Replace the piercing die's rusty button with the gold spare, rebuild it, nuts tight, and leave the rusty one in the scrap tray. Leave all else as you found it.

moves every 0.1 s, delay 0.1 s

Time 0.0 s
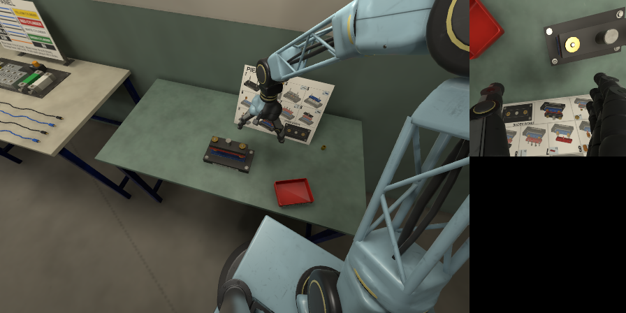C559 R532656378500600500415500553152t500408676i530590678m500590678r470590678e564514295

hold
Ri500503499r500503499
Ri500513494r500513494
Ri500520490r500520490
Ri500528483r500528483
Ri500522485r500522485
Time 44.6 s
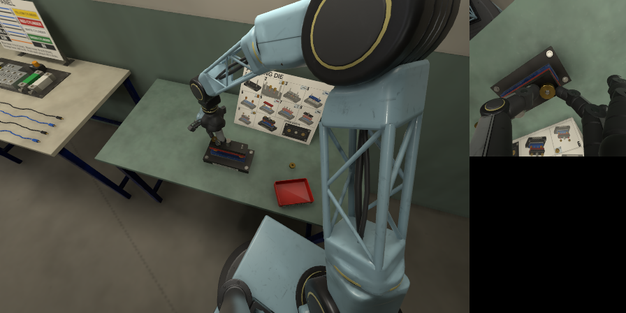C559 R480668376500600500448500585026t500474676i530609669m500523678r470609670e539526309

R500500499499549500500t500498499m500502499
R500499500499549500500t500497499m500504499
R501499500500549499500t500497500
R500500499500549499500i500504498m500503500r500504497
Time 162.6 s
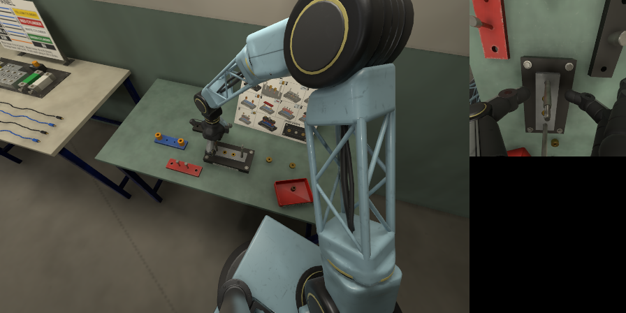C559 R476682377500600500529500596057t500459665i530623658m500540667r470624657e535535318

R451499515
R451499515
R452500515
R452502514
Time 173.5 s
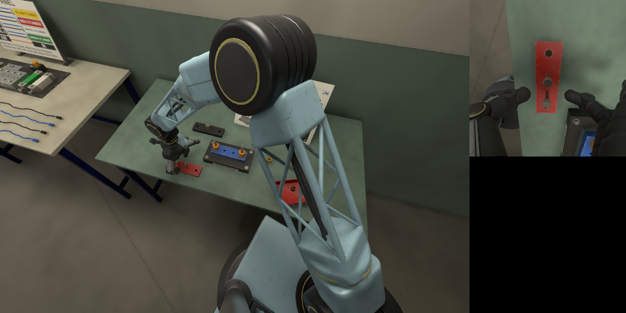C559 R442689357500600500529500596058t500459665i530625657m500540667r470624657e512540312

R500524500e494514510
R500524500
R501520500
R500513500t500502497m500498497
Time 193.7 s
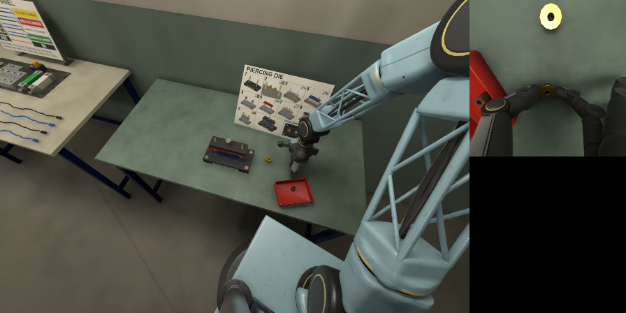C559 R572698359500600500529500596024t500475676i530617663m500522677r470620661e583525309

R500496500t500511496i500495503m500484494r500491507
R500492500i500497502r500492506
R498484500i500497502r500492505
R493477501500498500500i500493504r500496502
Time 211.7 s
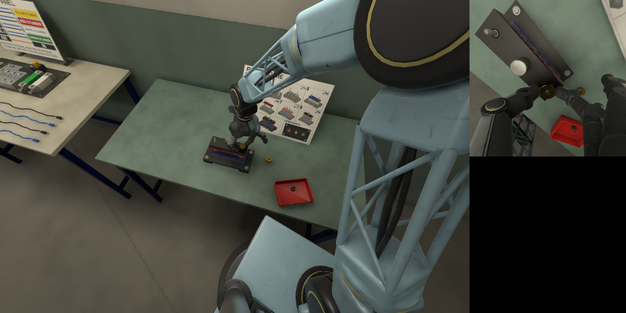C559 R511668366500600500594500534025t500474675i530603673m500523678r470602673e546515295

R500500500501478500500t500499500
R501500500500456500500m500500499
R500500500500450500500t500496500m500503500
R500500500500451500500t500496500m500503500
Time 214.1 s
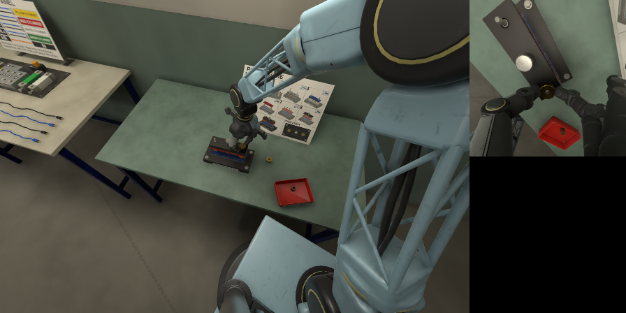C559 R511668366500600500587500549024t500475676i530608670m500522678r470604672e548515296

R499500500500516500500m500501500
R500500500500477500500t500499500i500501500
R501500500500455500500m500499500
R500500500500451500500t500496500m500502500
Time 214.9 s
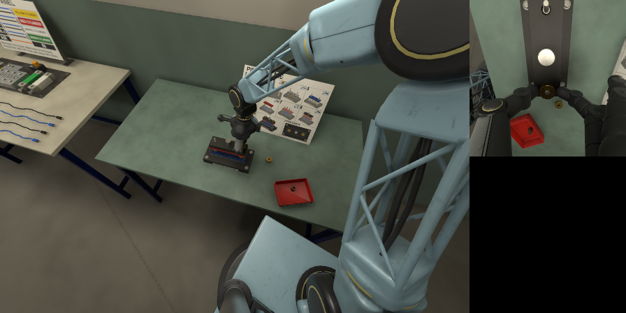C559 R511668366500600500517500599033t500470676i530611668m500527677r470610668e556517299

R501500500500452501500i500514489m500502501r500515489
R501500500500452501500t500504500m500498500
R500499500500452500500t500505500m500496500
R500500500500459500500m500495500
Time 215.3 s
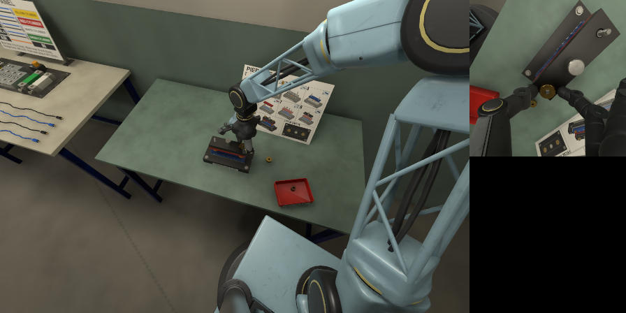C559 R511668366500600500455500589032t500471676i530623659m500527678r470623658e563518302

R500501500500478500500t500505500m500496500
R500500500500502500500t500501500m500499500
R499500500500526500500t500503499i500500499m500495498r500500499
R500500500500542500500t500507497i500497503m500488496r500497503
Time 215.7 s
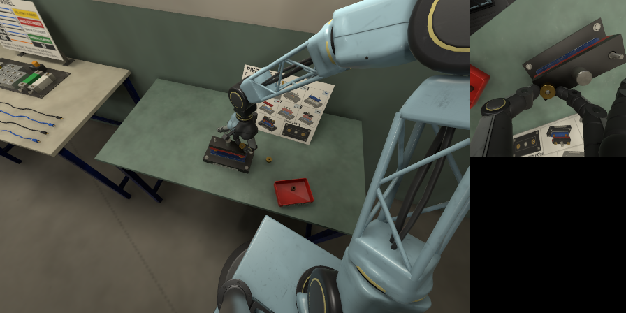C559 R511668367500600500438500579026t500474676i530624658m500524678r470624658e566520304

R500500499500548500500t500511496i500493506m500484494r500493506
R500500500500549500500t500511496i500492506r500492506
R500499500500549500500t500511497i500491507m500484495r500491507
R500499500500549500500i500493505r500493505
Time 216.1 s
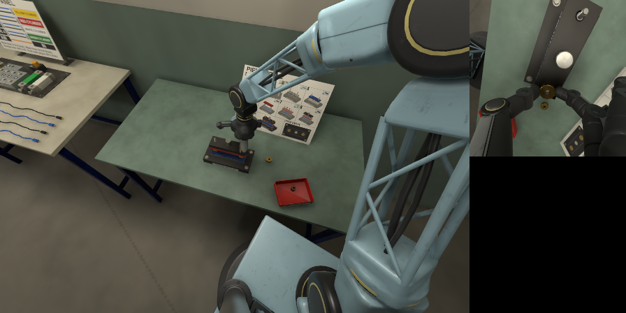C559 R511668366500600500505500600023t500475675i530615665m500522677r470615665e558517300

R500499500500549500500i500493505m500485495r500493505e485497494
R500499500500548500500i500496503r500496503
R500500500500548500500t500508497m500489496r500498501
R499500500500548500500t500502499i500502499m500497499r500502499
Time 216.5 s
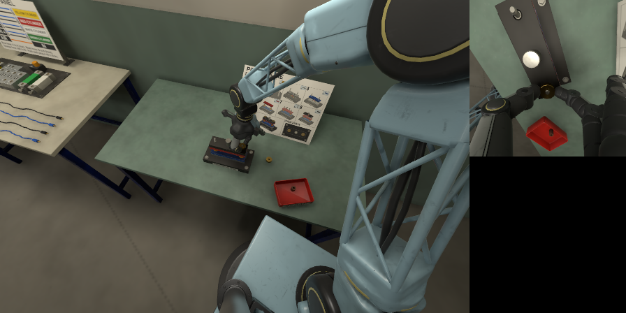C559 R511668366500600500576500564023t500475676i530608670m500522677r470608670e550516297

R500499500500547500500t500499500m500501500
R500499500500532500500i500502498r500505497
R500500500500513499500t500499500
Rt500499500m500500499
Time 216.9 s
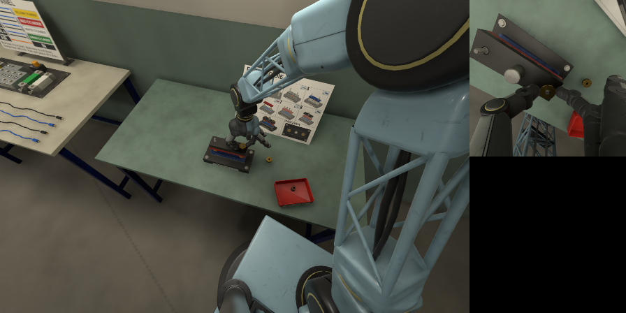C559 R511668366500600500597500522027t500473676i530607671m500524678r470610669e544515295

R500500500t500496500i500505496m500503500
Ri500506496
Ri500506496
R500500500500485500500i500512491m500502500r500506495
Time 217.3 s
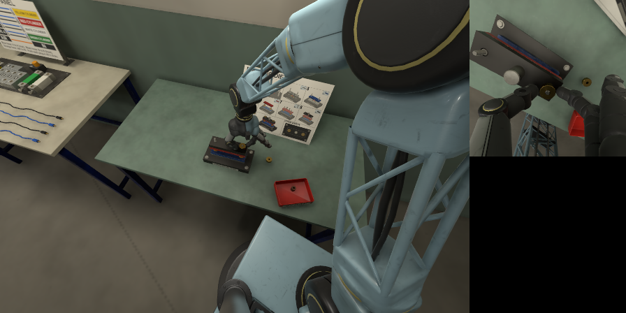C559 R511668367500600500597500523032t500470676i530606671m500526677r470611668e544515295

R500500500500466501500i500509493r500508494
R501500500500455501500i500515488r500509493
R501500500500452500500r500509493
R500500499500451500500i500510492m500501501
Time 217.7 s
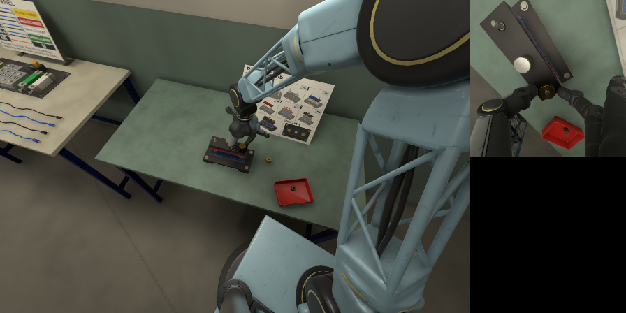C559 R511668367500600500574500567035t500470676i530615665m500528677r470619662e548516296

R500499500500451500500i500508493r500504496e521503508
R501499500500452500500i500505496
R501500500500452501500
R500500499500452501500
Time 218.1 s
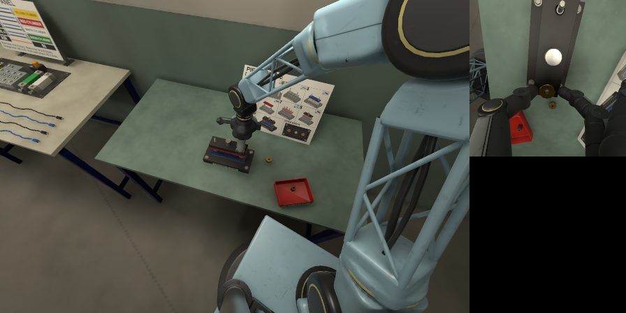C559 R511668367500600500501500600036t500470676i530624657m500529678r470624657e558517300

R500500500500452500500t500504500m500496500
R500499500500452500500t500505500m500494500
R500500500500458500500t500505500m500494500
R501500500500476500500t500505500m500495500
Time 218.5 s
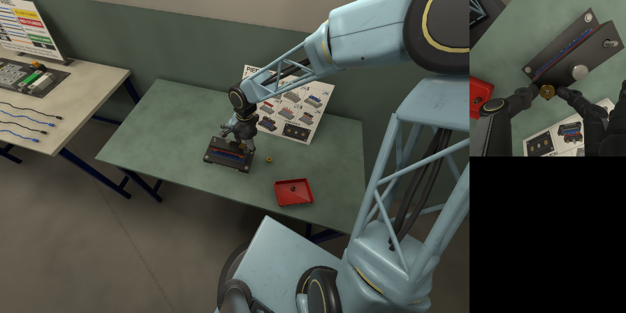C559 R511668366500600500437500578027t500473676i530625657m500524678r470624657e566519303

R500500500500498500500t500504499i500499501m500494498r500499501
R500500500500524500500t500511496i500495504m500481492r500495505
R500500500500542500500t500518492i500493506m500471486r500493506
R499500499500548500500t500517493i500493506m500474488r500493506
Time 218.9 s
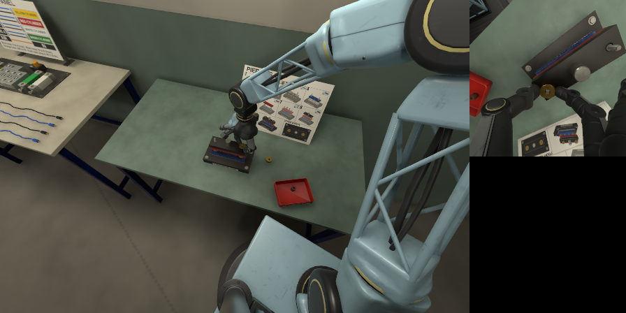C559 R511668367500600500459500591023t500475675i530621660m500521677r470621660e563519302

R500499500500549500500t500518493i500492506m500473489r500492506
R500499500500549500500t500519493i500492506m500471488r500492506e485496493
R499499500500548500500t500520492i500492506m500470487r500492506
R500499500500548500500i500492505r500492505
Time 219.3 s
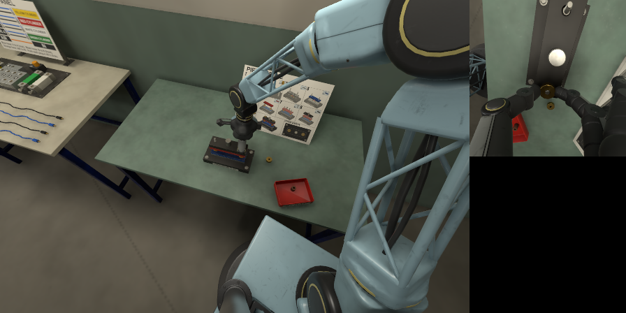C559 R511668366500600500522500598022t500476675i530613667m500521677r470613667e557517300

R499499500500548500500t500519493i500492505m500471488r500492505
R500499500500549500500t500514495i500497502m500478491r500497502
R500499500500549500500t500505499i500503498m500492498r500503499
R500499500500547500500t500499500i500505497m500499500r500505497
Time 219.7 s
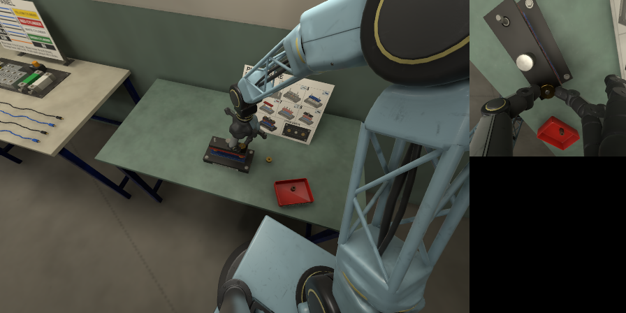C559 R511668366500600500581500558022t500476675i530606671m500522677r470606671e549516297

R500500501500519500500m500501500
R500500501500481500500t500499499
R500500500500457500500m500500499
R500500499500451500500t500497499m500502499
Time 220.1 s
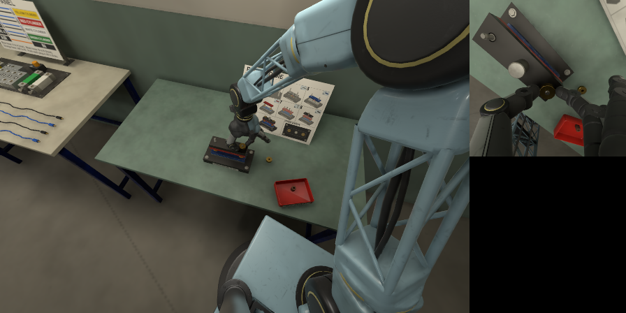C559 R511668367500600500585500552027t500473675i530611668m500524678r470610669e547515296

R500500499500451500500t500497500m500503500
R500500500500451500500m500503500e521503508
R500499500500451500500i500504497r500504497
R501499500500452501500i500509493m500502500r500509493
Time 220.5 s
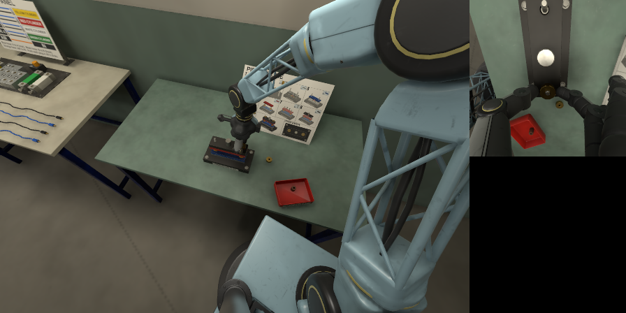C559 R511668366500600500528500596032t500471675i530611668m500527678r470610669e554517299

R500500500500452501500i500511492r500510492
R501500500500452500500t500502501i500511491m500497501r500511491
R500500500500452500500t500503501
R500500499500458500500t500504500i500503497m500496500
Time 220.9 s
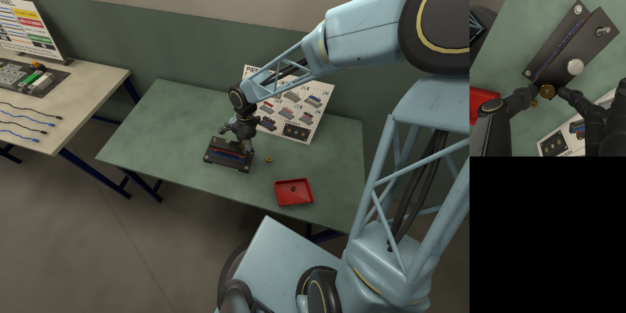C559 R511668367500600500449500586031t500472676i530624658m500526678r470624658e564519303

R501500500500476500500t500505500m500495500
R500500500500498500500t500502500m500496499
R500500500500524500500t500509497i500497503m500484495r500498502
R500500500500542500500t500518493i500493506m500471488r500494505
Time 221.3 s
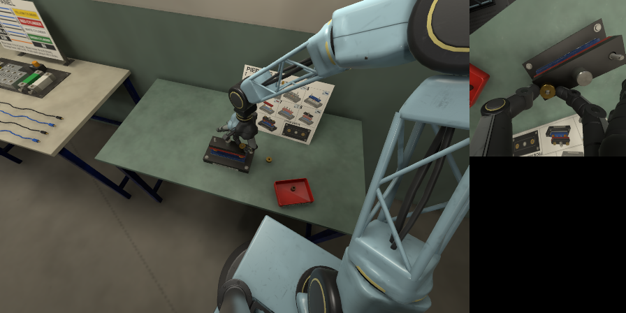C559 R511668367500600500443500582025t500474676i530624657m500522678r470625657e565519303

R500500499500548500500t500522491m500468485r500491508
R500500499500549500500t500519492i500492506m500472487r500492507e484495493
R500499500500549500500t500518493i500492506m500472488r500492506
R500499500500548500500t500517494i500492506m500474489r500492506
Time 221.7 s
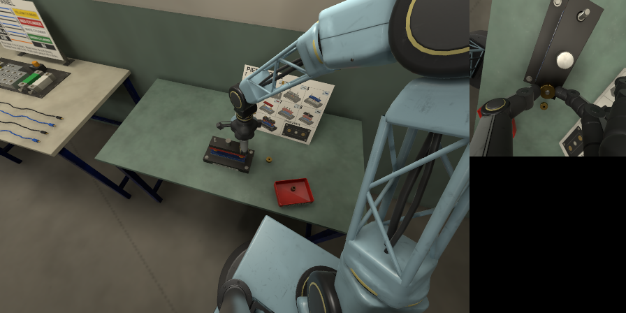C559 R511668366500600500513500599022t500476675i530615665m500521678r470615666e557517300

R500499500500548500500i500492505m500475489r500494504
R500499500500548500500i500492505m500475490
R500499500500549500500t500512496i500495503m500481493
R499499500500549500500t500504499i500502499m500494498r500503498
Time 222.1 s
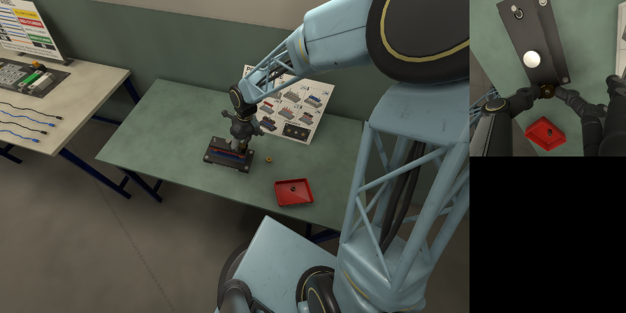C559 R511668366500600500569500572022t500475675i530606671m500521678r470605672e551516297

R499500500500547500500t500500499i500505497m500501500
R500500500500519500500t500499500i500505497
R501500499500481500500
R501500499500457500500t500499500m500499499
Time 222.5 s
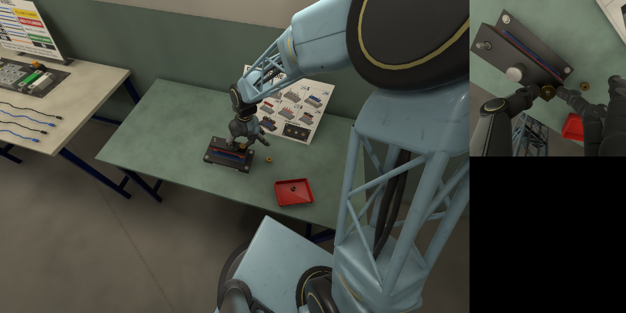C559 R511668367500600500589500545027t500473676i530611668m500524678r470606671e547515295

R500500500500451500500t500497500m500501500
R500500500500451500500t500504499i500513490m500492498r500518486
R500500500500452500500t500515495i500508494m500477491r500515489e521503508
R500499500500453500500t500525491i500501499m500464483r500508494
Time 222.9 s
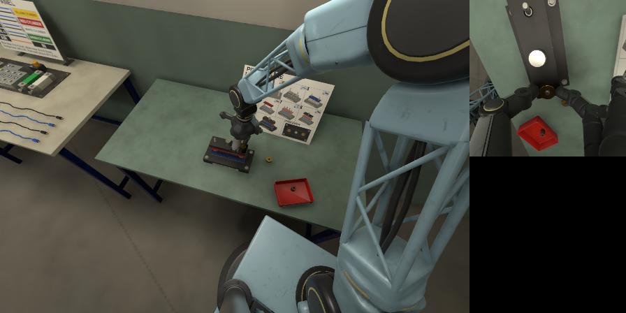C559 R511668366500600500545500589026t500473675i530617664m500523678r470614666e552516298

R500499500500468500500t500525490i500494505m500463481r500496503
Ri500492506m500465483r500492506
R500499499500514500500t500523491i500492505m500466484r500492506
R501499500500536500500t500521492i500494504m500468485r500492505
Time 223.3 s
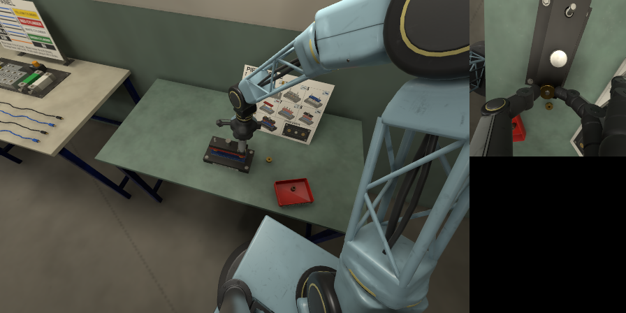C559 R511668367500600500512500599022t500476675i530612667m500521677r470614666e557517300

R500499500500547500500i500494504m500469486r500493504
R500499500500549500500t500520492i500492504m500470486r500494503
R500499500500543500500t500519493i500495503m500471487r500493504
R500499500500525500500i500496502r500492504
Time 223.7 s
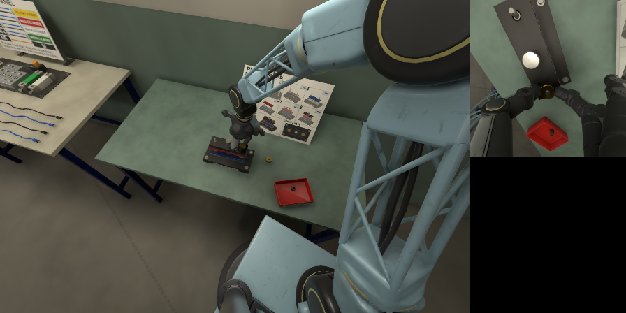C559 R511668366500600500570500571023t500475675i530603673m500522677r470605671e550516297

R501500499i500496502
Rt500518493i500496502r500495502
R502500497500500500500t500517493i500497501m500472488r500496502
Ri500497501
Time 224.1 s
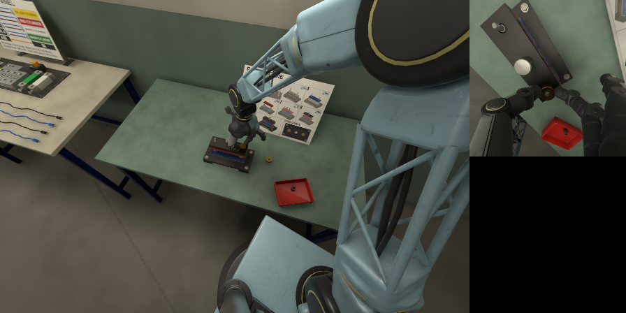C559 R511668367500600500580500560022t500476675i530599675m500521677r470597675e548516296

R502500497499506500500t500517494i500497501
R502500497499524500500i500497501m500473489
R502500497499539500500r500499500
R502500497500530500500
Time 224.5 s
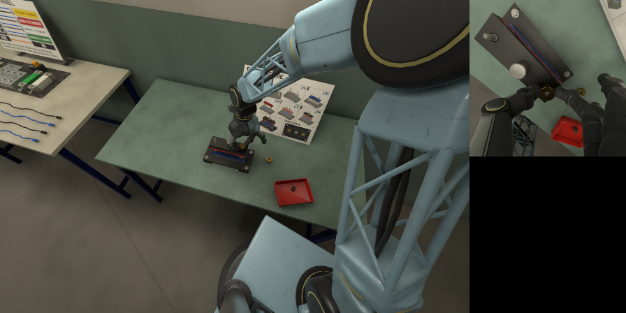C559 R511668367500600500594500533022t500476675i530595676m500522677r470595676e545515295

R501500499500512500500
hold
hold
Rt500509497m500485495
R500501500t500501500m500498500
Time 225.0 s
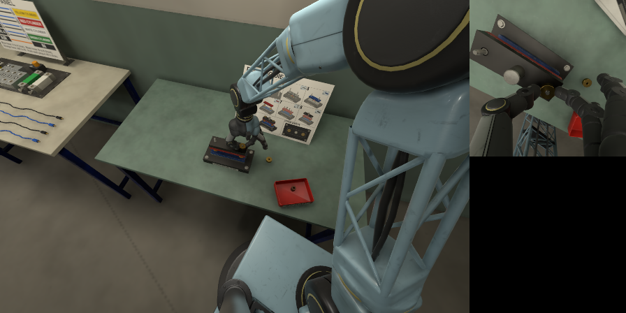C559 R511668367500600500597500524023t500475675i530595676m500522678r470594676e544515295

Rt500499500m500501500
hold
R500499500t500499500
R500496500m500500499
R500487500t500496500m500504500
R500479500t500492500i500514493m500508500r500514493
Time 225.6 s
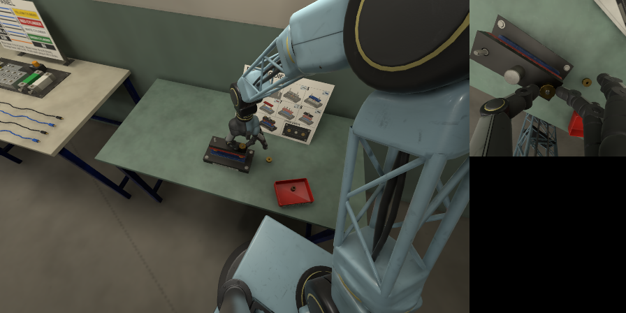C559 R511666366500600500597500523029t500473676i530595676m500525678r470594676e545514293

R501474499t500493500i500520489r500517491
R502476499500499499500t500496500i500522486r500517490
R507486500500494499500i500516489m500501500r500516489
R513497501500488500500i500511491r500514490
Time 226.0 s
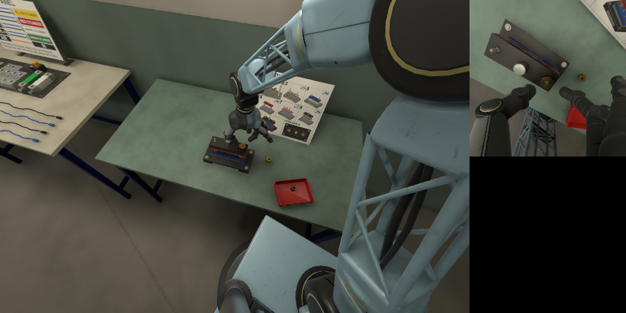C559 R512657366500600501597500524042t500466676i530615665m500532678r470611667e546511288

R519503501499484500500i500506495r500510492
R521503500500482500500i500502498
R521504499500481500500r500502498
R521506500500481500500i500505496
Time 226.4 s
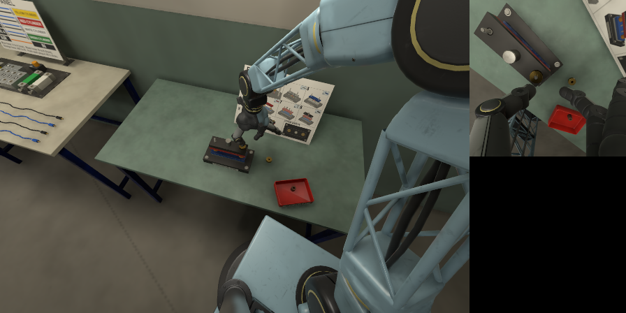C559 R520658367500600500588500547042t500466676i530621661m500532678r470623658e550511288

R521510500500481500500r500501499
R520514500500482500500i500503497
R521521500500482500500e516507514
R522528500500482500500e516510519
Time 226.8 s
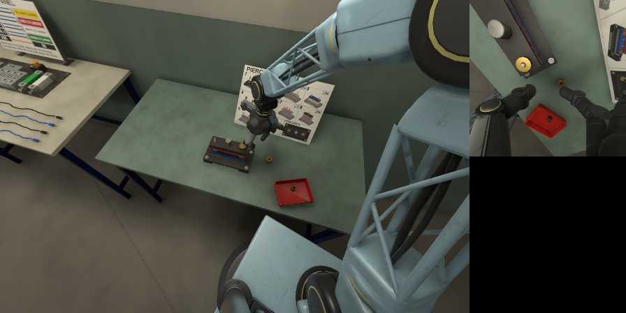C559 R529665367500600500569500572042t500466676i530624657m500532678r470624657e558512292

R523532500500482500500
R522532499500481500500
R522532500500481500500
R521532500500482500500
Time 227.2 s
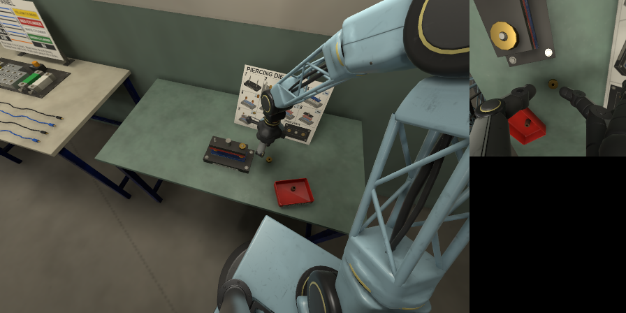C559 R538677367500600500549500587042t500466676i530625657m500532678r470624657e562516299

R518527500501485500500
R513520500501488500500
R508510499
R503503499500498500500
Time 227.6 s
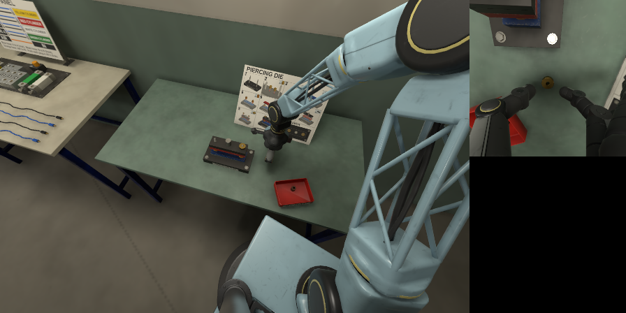C559 R545688367500600500529500596042t500466676i530625657m500532678r470624657e568522307

hold
hold
R500506501
R501513500
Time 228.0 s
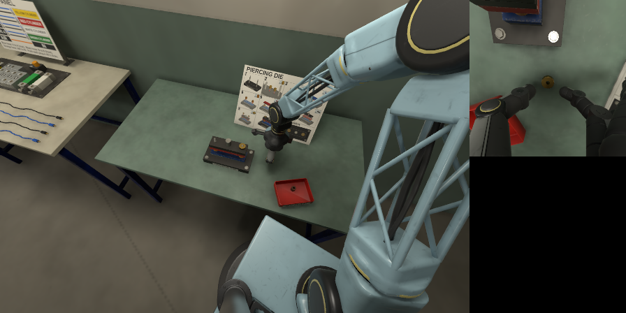C559 R545688367500600500529500596042t500466676i530625657m500532678r470624657e568522307

R501518500
R500519500
R499516500
R500512500t500502500m500498500
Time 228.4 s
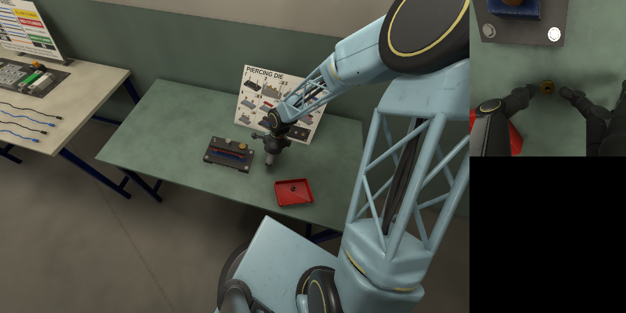C559 R545695367500600500529500596042t500466676i530625657m500532678r470624657e567526312

R501507500t500505500m500495500
R500503500t500509500m500492500
Rt500505500m500495500
Rt500505500m500495500
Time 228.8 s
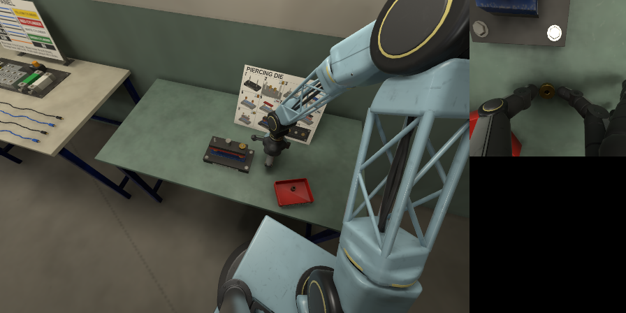C559 R545698367500600500529500596031t500472676i530625657m500526678r470624657e566528315

Rt500501500m500499500
Rt500505499i500498502m500493498r500498502
Rt500509497i500493506m500487495r500493506
Rt500512496i500493506m500483494r500493506
Ri500492506r500492506
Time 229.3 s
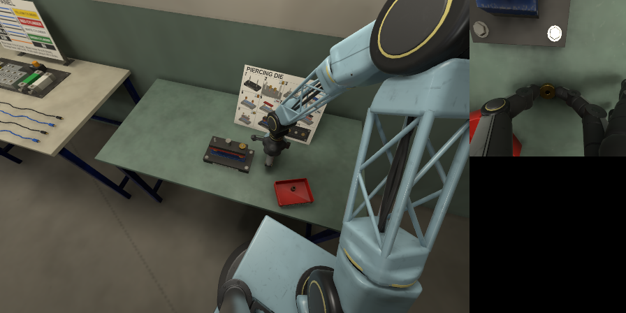C559 R545698367500600500529500596024t500475676i530621660m500522677r470621660e566528315

R500497500t500511496i500492506r500492506
R500492500i500492506m500484495r500492506
R499483500i500492505r500492505
R495474500500499500500i500492505r500492505
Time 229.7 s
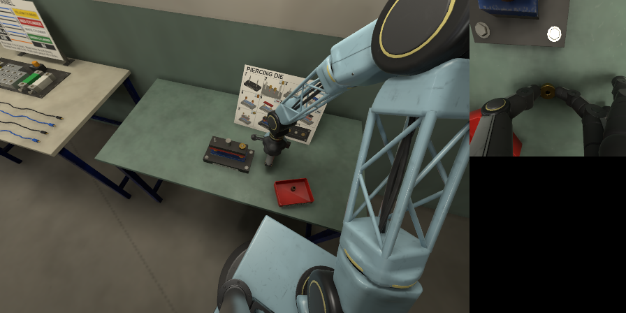C559 R545697367500600500529500596023t500476675i530613666m500522677r470612667e566527314

R485465502500493500500i500492505m500483494r500492505
R475459503500488500500i500492505r500492505
R469456504500485500500i500492504r500492504
R467456504500484500500
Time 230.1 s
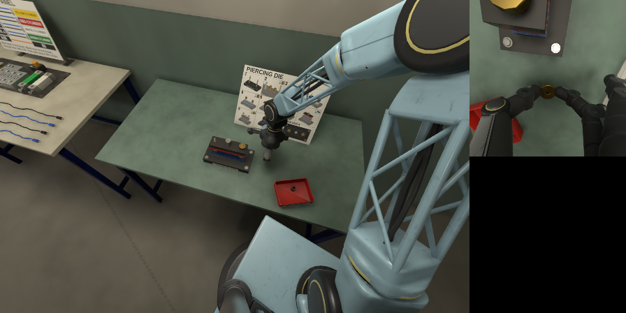C559 R539683368500600501520499598023t500476675i530603673m500522678r470603673e566520305

R466457505499484500500
R465460505499484500500i500496501r500497501
R464468505499484500500
R463477505500483501500e497501502
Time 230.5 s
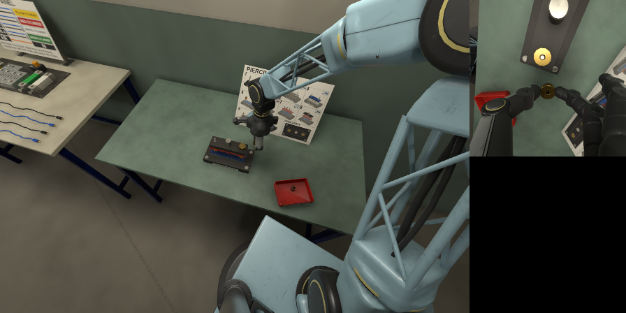C559 R522662370500600500493500600023t500476675i530595676m500522678r470596676e563515296

R461486506500482501500
R460492506500481500500
R458495506500480500500
R458497506500481500500
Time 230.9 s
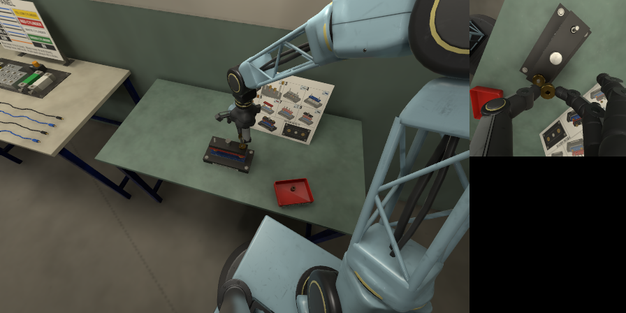C559 R508657372500600500470500595023t500476675i530594676m500522678r470595676e561516299

R459499506500481501500
R459500505500481501500
R463501505500482500500
R469504504500485500500
